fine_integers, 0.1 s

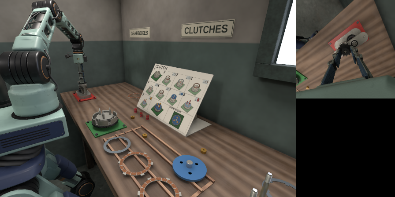R 302 573 137, 0 0 -100, 35 94 0, 37. Base. Camera 64 -641 417, 52 78 -35, 83 -56 0
30234,57327,13742,-5500,-30903,-16,3720,0,0,0

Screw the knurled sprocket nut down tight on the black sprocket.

30178,57305,12964,-5294,-30954,-38,3719,2,-9,-1
